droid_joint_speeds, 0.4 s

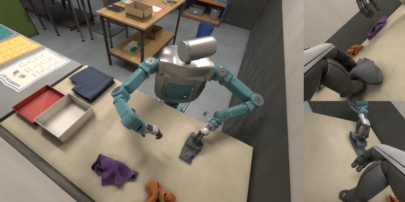R joints 90 36 -49 77 101 -97 -53, 580 -189 917, 0 0 -100, -7 100 0, 59, tips 15 10 124, 21 84 125, 4 84 125. L joints 71 61 -75 129 18 -30 54, 534 109 827, 39 -36 -85, -63 56 -53, 20, tips 16 -32 122, 21 -66 125, 4 -69 125. Torso joints 156. Base. Camera 928 -207 1684, -62 0 -79, -9 99 7

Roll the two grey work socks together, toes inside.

[0.00, 0.00, 0.00, 0.00, 0.00, 0.00, 0.00, 0.38, 0.000, 0.000, 0.000, 0.000, 0.000, 0.000, 0.000, 0.000, 0.000, -0.02, -0.01, 0.00, -0.01, -0.02, 0.01, 0.00, 0.74, -0.001, 0.003, 0.003, 0.000, -0.001, 0.002, 0.000, 0.000, 0.000, 0.000, 0.000, 0.000, 0.000]
